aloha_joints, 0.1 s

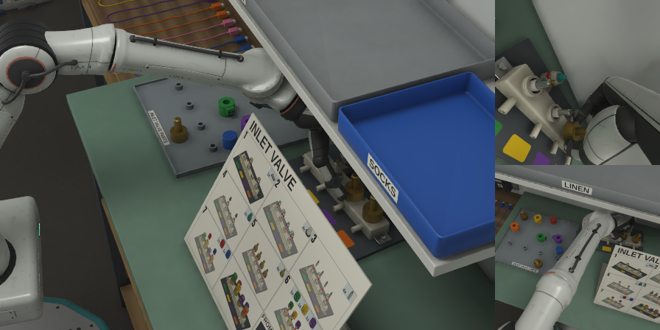R joints -1 29 83 -55 34 3, 819 -98 62, 12 -57 -82, 98 18 2, 16, tips 21 40 177, 21 93 178, 9 62 92, -14 58 82, -30 58 74. Torso joints 320. Base. Camera 407 -1131 1130, 14 72 -68, 98 -22 -3
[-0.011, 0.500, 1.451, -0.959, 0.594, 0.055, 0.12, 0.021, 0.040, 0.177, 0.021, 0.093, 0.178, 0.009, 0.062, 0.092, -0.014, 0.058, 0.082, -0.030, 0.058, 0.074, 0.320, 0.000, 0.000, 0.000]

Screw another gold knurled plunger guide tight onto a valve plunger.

[-0.054, 0.598, 1.282, -1.075, 0.892, 0.205, 0.01, 0.023, 0.059, 0.172, 0.024, 0.076, 0.173, 0.009, 0.064, 0.090, -0.014, 0.058, 0.081, -0.030, 0.058, 0.073, 0.320, 0.000, 0.000, 0.000]
